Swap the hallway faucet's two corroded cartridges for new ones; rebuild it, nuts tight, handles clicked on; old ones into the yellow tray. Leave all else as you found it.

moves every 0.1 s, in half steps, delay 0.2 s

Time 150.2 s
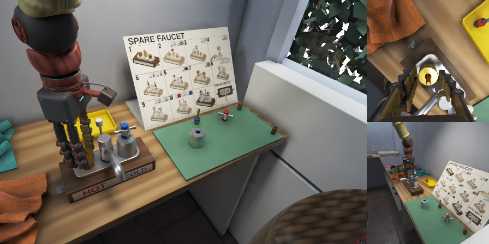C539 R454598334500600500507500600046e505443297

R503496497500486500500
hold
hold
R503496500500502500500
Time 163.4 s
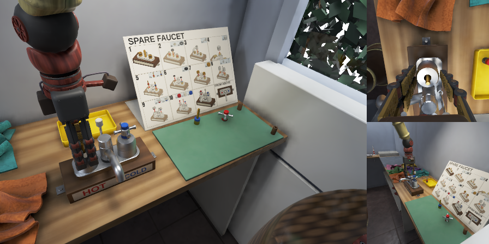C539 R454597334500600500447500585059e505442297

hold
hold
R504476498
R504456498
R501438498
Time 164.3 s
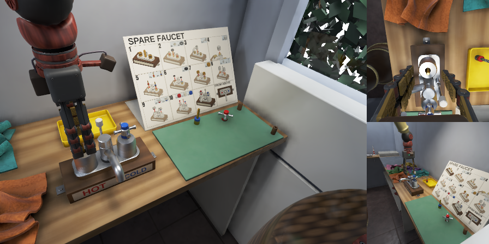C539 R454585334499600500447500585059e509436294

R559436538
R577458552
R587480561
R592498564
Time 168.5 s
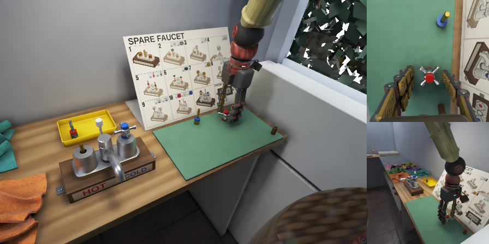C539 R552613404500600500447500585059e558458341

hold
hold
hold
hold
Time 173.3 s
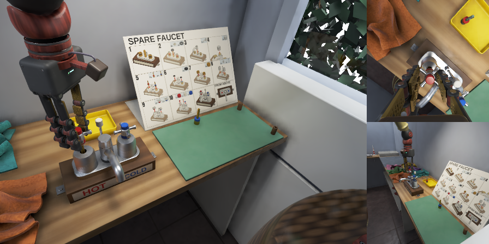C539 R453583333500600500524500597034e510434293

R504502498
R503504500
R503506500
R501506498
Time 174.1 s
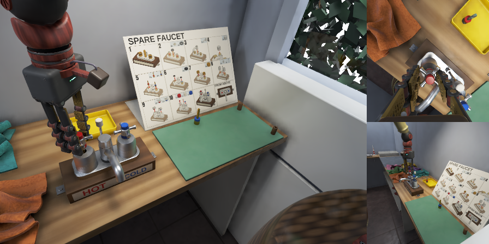C539 R453587333500600500524500597034e508436294

R501506498
R501504498
R501496498
hold
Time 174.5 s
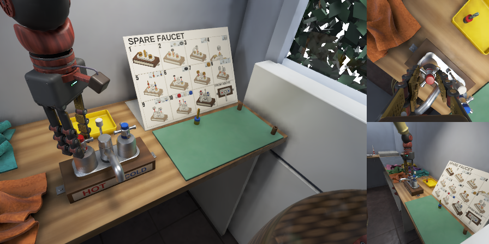C539 R453589333500600500524500597034e508437294

hold
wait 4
R501502498
R501508498
R501512498
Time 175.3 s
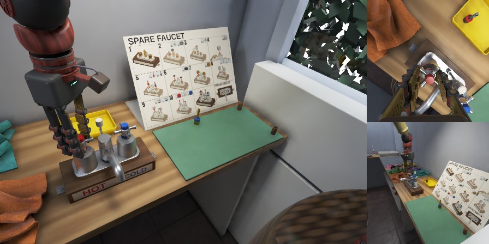C539 R453589333500600500524500597034e508437294

R501518498
R501522498
R501524498
R500526500
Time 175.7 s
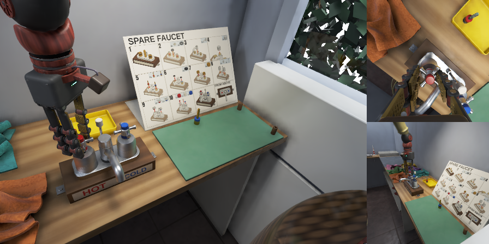C539 R453589333500600501524499597034e507438295

hold
R500526500
hold
hold
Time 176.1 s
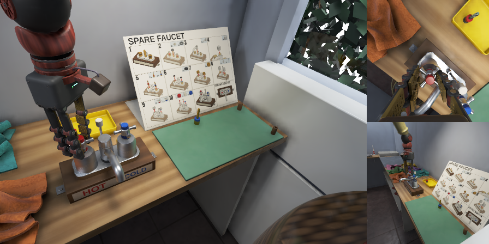C539 R453589333500600501524500597034e507438295

hold
R501516498
R501510498
R501504498
R501498498
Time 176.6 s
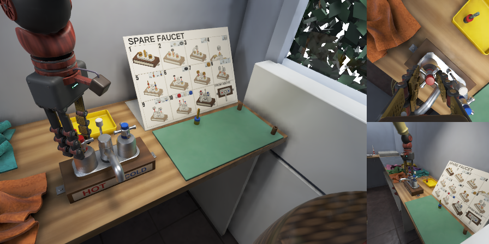C539 R453590333500600501524500597034e507438295

R500494500
hold
R500492500
hold
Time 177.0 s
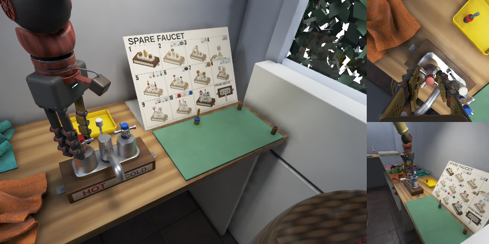C539 R453590333500600500524500597034e507438295

hold
R500494500500500500518
R500496500
hold
hold
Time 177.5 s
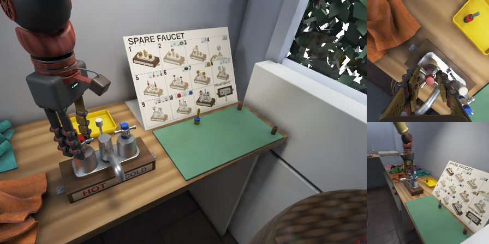C539 R453590333500600500524500597034e508437294

hold
hold
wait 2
R501496498
hold
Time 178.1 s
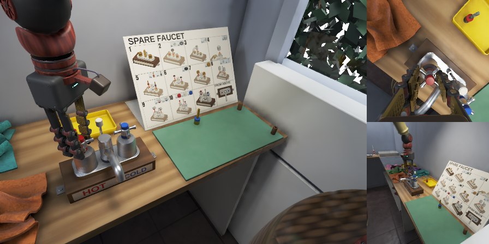C539 R453590333500600500524500597039e507438295

hold
hold
hold
hold
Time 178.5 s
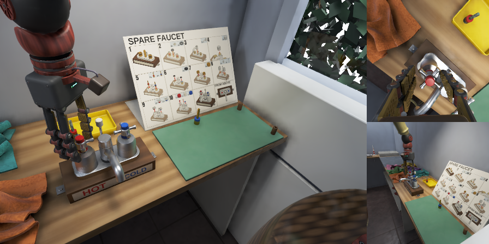C539 R453590333500600500524500597052e508437294

hold
R503478497
R504458498
R503440500500496500500
R504436498500490500506
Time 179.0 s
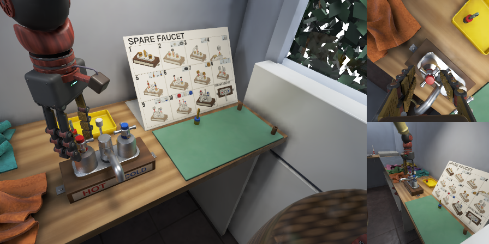C539 R453586333500600500524500597052e509435293

R506432499500480500500
R509432502500470500500
R512438504500464500500
R515446507500462500500
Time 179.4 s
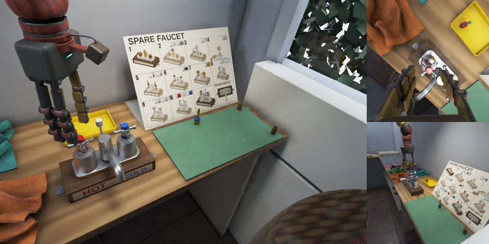C539 R454573334499600500510500599058e515428290

R519458508500462497500
R522464510500462497500
R524472512500464500500
R527476514500464500500
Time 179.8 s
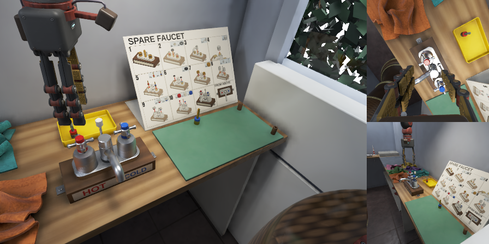C539 R456565335500600500486500599058e519424288

R528484513500464500500
R529488515500464500500
R529494515501464498500
R530498514501464498500
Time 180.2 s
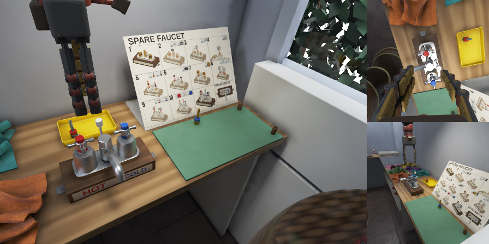C539 R462561339499600500458500591058e524421288

R530504514500464500500
R530506514500466500500
R530510514500464500500
R527512514501464498500
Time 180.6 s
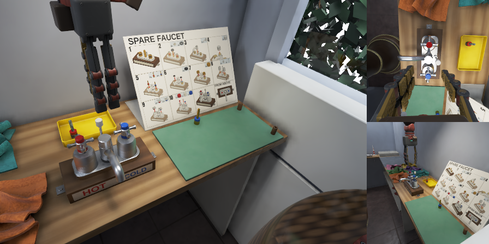C539 R467561342500600500438500579058e526421289

R526518513501464498500
R522522510500466500500
R522526510502466501500
R521528509502464501500
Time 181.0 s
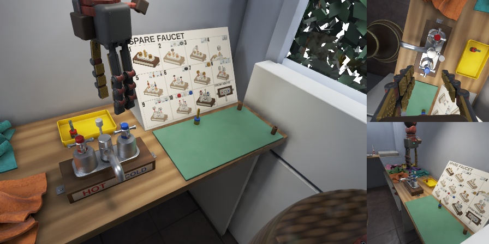C539 R472565345500600500420500560058e527422291

R516532505500464500500
R512534504500466500500
R509536502500468500500
R507534501503472500500
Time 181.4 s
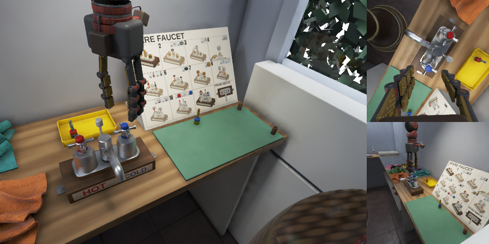C539 R476573347500600499407500536058e526426296

R506520499503484500500
R504504498500494500500
R503496497
hold
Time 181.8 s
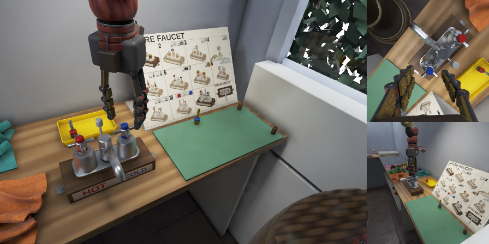C539 R476578347500600500403500523058e524428298

R501500498
R501512498
R501526498502500501500
R504534498
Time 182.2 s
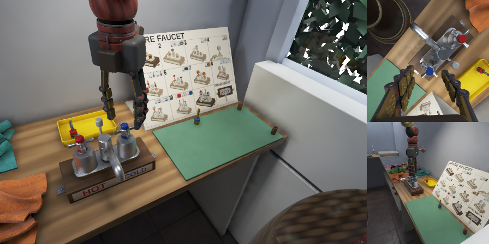C539 R476579347500600500403500523058e523429298

R503536500
R504532498
R503522497500500500465
R501508498
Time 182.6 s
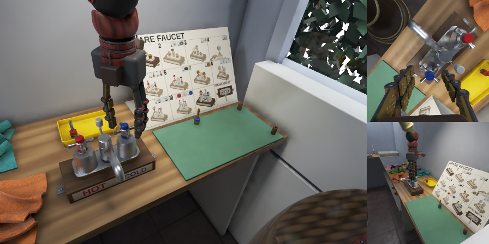C539 R476587347500600500403500523058e521432301

hold
hold
hold
hold
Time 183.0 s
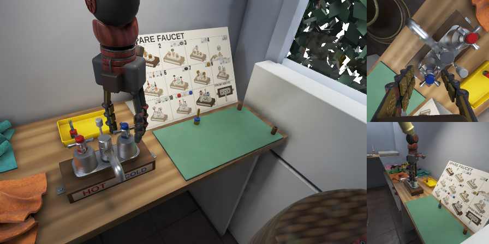C539 R476589347500600500403500523054e520434302

hold
hold
hold
hold
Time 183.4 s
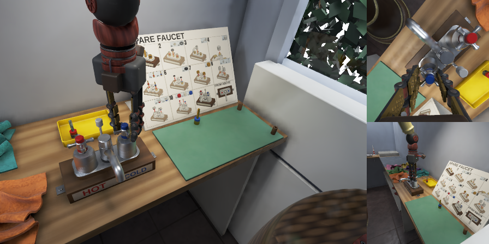C539 R476589347500600500403500523035e520434302

R503496497
hold
hold
R504488498
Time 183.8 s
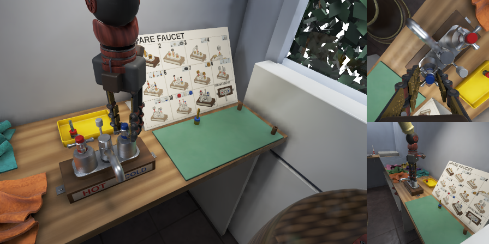C539 R476589347500600500403500523034e520434302

R504482498
R504474498
R504468498
R505472497
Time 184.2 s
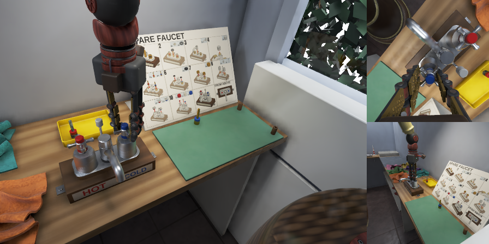C539 R476588347500600500403500523034e521433301

R503482497
R501488498
R500494500
hold
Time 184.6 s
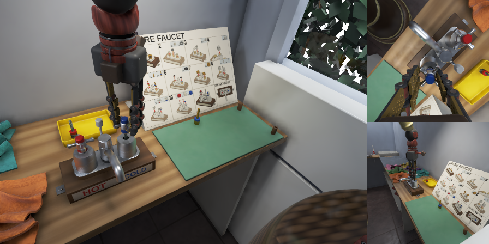C539 R476583347500600500403500523034e522431300

hold
R505484497500504500500
R510472500500510500500
R526474506502518501500
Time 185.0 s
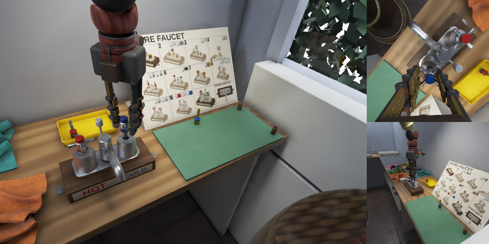C539 R476583347500600500403500524034e522431299

R546486514500524500500
R569500523500528500500
R587508529500528500500
R596516531500526500500
